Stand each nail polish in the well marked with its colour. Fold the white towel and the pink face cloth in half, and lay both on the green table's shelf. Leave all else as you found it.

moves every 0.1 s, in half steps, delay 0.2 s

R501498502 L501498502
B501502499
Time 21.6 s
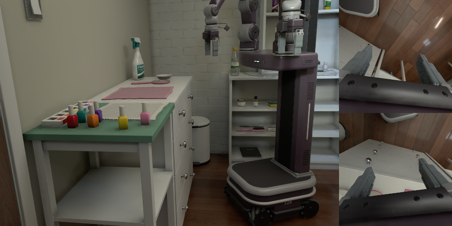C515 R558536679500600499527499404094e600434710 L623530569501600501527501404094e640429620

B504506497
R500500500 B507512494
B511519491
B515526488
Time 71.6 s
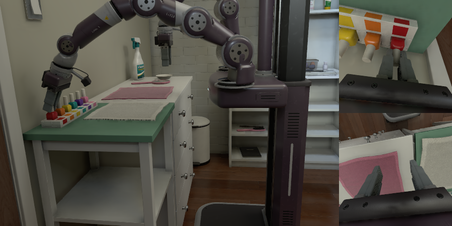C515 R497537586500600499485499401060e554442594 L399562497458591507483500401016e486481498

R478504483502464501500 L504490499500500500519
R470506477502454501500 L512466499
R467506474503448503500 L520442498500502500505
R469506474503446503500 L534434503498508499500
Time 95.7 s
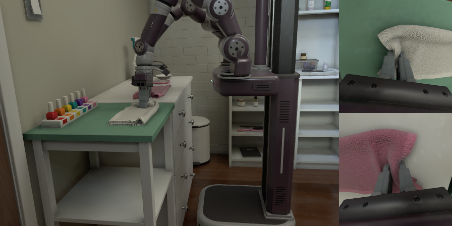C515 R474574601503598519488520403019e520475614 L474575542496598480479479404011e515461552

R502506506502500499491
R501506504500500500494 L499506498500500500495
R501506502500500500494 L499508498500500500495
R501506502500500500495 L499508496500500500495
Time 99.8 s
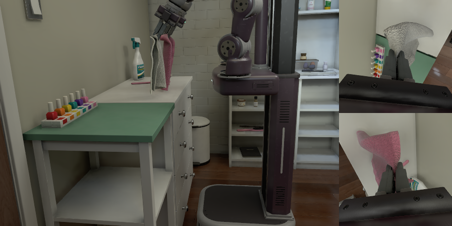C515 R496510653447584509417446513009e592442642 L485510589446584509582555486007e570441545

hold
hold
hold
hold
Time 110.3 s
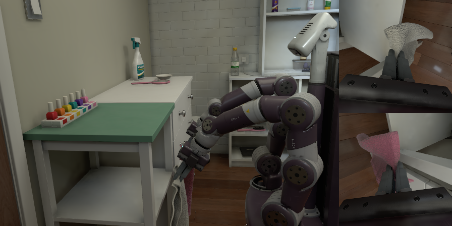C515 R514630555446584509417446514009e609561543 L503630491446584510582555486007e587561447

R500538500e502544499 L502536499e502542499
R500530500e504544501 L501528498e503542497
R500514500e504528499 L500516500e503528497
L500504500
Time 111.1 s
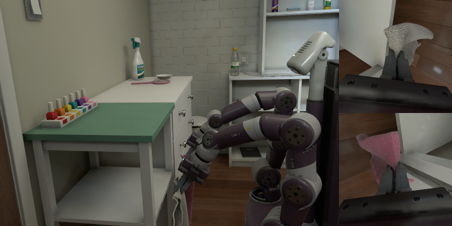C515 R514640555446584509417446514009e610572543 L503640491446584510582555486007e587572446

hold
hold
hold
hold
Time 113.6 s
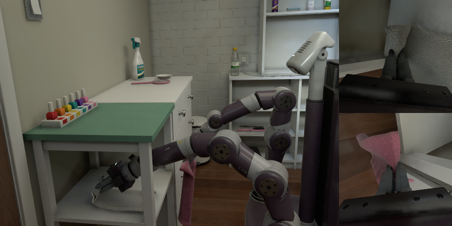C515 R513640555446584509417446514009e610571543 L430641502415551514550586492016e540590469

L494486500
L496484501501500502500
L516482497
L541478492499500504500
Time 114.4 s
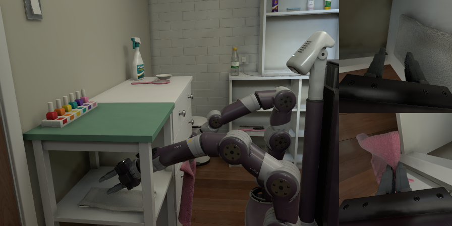C515 R514640555447584509417446514009e610571543 L443635499414548514547588492042e553588464

Re502502499 L613494482497500484500e582450466
R501498496 L613496480497500482500e577444465
R497494482 L610498470496500480500
R494490464499500502500 L604498455496500478500
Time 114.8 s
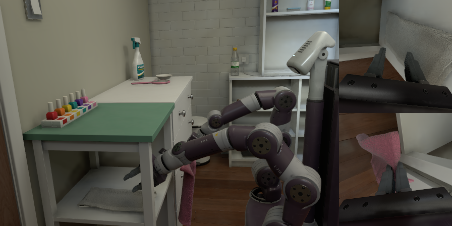C515 R514640554447584509417446514009e610571544 L467633495418556514555583491042e572579456

R492486444499500504500 L594502437495500474500
R489482428499500504500 L586504425494498471500
R488482422499500504500 L583506420495500468500
R488482424 L577504421495500470500
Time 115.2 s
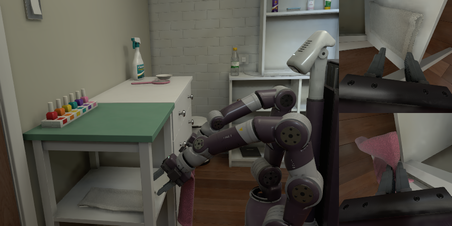C515 R512637544445583510418444514009e609570546 L487633483428569511568572489042e588572448

R490486438499500504500 L564502435495500474500
R493490454 L549502452496500480500
R495494476 L526502474499500488500
hold
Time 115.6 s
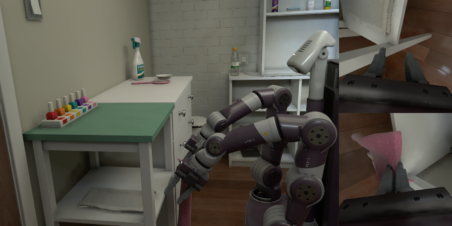C515 R510634531444582510419443514009e605570548 L501633469441580510579559487042e600572446

R500498500 L502500499
hold
hold
hold
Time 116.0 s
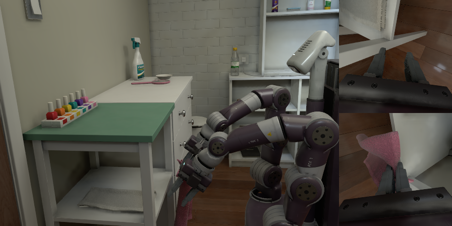C515 R510634529443582510419443514009e604570548 L502633468443582510581558487042e600572447

R476498505500500508500
R448498509501498516500
R420496513503498526500
R401494516506500534500
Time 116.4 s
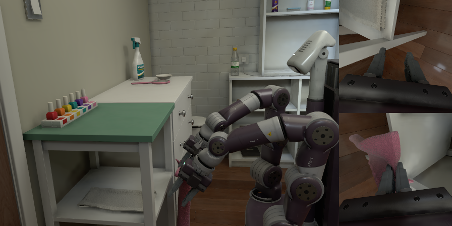C515 R505634530439579510422439513009e602570547 L502633468443582510581557487042e600572447

R390496515505500532500
R392500515503498526500
R401502516502498522500
R411502516502500520500
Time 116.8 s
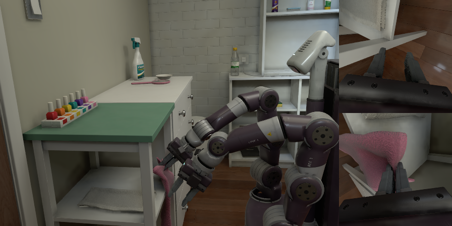C515 R482634534425565512436424511009e587571542 L502634468443582510581557487042e600572447

R411502516501500518500
R404502515503500516500
R401500516501500512500
R399498517501498510500
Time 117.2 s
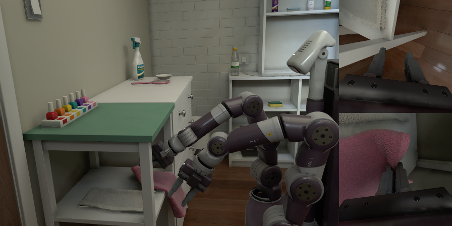C515 R462635537418556513445417510009e572576540 L502634468443582510581557487042e600572447

R401498518502500508500
R401498518502500508500
R403498518
R411500516500500508500
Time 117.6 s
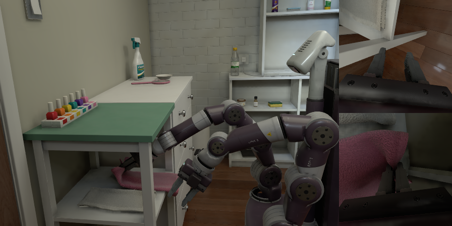C515 R441636540416553514448415509009e554584540 L502634468443582510581557487042e600572447

R431508512
R464520506
R488522501501498502513
R494504502
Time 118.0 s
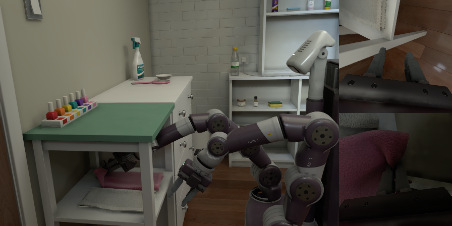C515 R427639543415551514450414509009e543592540 L502634468443582510581557487042e600572447

R494490502501500502521
R492484502
R502482499
R528480496501500502500
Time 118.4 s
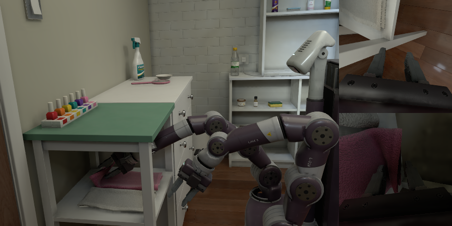C515 R426639543414550513451413508042e542593540 L502634468443582510581557487042e600572447

R557476490501500504500
R583476486
R601480483499500498500
R613486482498500492500
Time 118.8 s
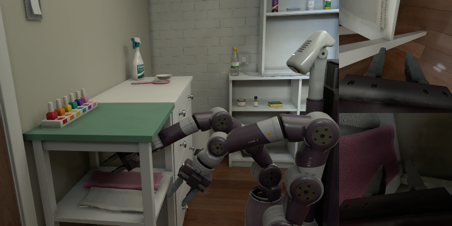C515 R436635541413548514453412508042e552587540 L502634468444582510581557487042e600572447

R615494481499500488500
R616496483499500488500
R615498481499500488500
R615496481498500486500
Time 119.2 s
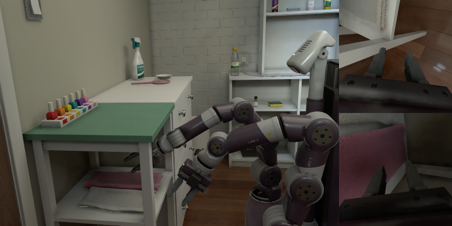C515 R460632537416553513448415508042e572578541 L502634468444582510581557487042e600572447

R606496484502496487503
R587498485511488486500
R563500488523478485505e545478510 Le502500499
R545500491532468482500e527476507
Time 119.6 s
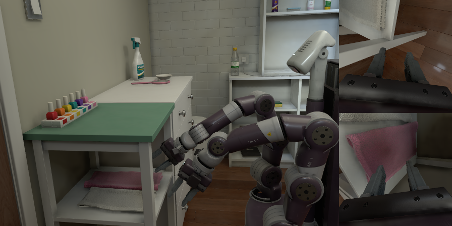C515 R482631534420559511441419504045e591573543 L502633468443582510581557487042e600572447

R536502494537462483505e521482506 Le498494501
R534500494539460484500
R531502493540460486505
R531498493540460486500
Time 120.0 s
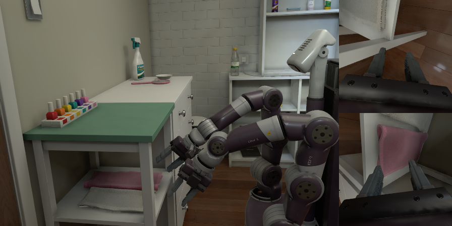C515 R491631532424565507437430467055e597570545 L502634468443582510581557487042e600571447

R532498495539462484505
R534498494539462484500
R532498495539460484505
R532498497539460484500
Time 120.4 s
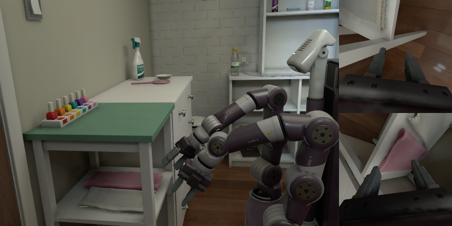C515 R498631531430571506445451432065e601569546 L502633468443582510581557487042e600571447

R532498497540460486506
R532498497540460486500
R530498495537462485504
R528498496533466486500
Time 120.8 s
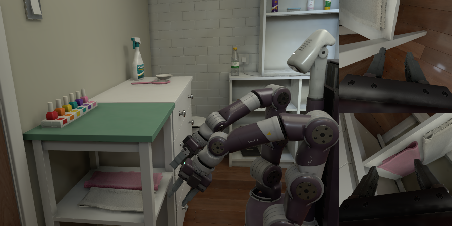C515 R505631530435576507467480408076e605569548 L502633468443582510581557487042e600571447

R520498498524474491500
R510498499
R502500499504498499500
R500500500
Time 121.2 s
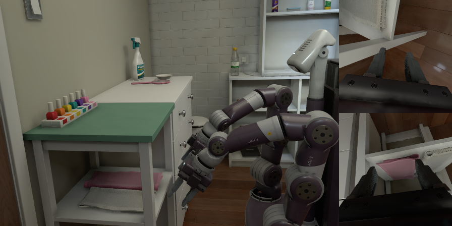C515 R510631530439579509484499401080e607569549 L502633468443582510581557487042e600571447

hold
hold
hold
hold
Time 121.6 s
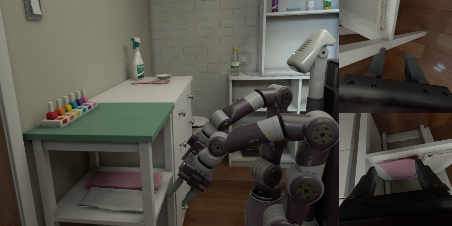C515 R510631530439579510484500401080e607569549 L502633468443582510581557487042e600571447

hold
hold
hold
hold
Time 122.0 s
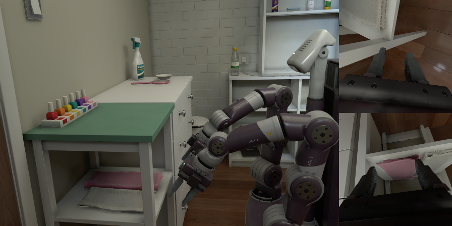C515 R510631530439579510484500401080e607569549 L502633468443582510581557487042e600571447

hold
hold
hold
hold
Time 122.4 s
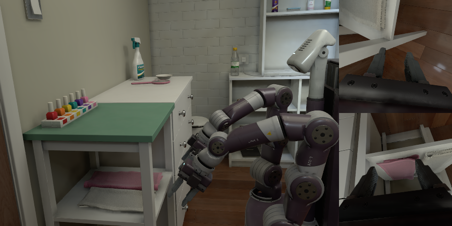C515 R510631530439579510484500401080e607569549 L502633468443582510581557487042e600571447

done
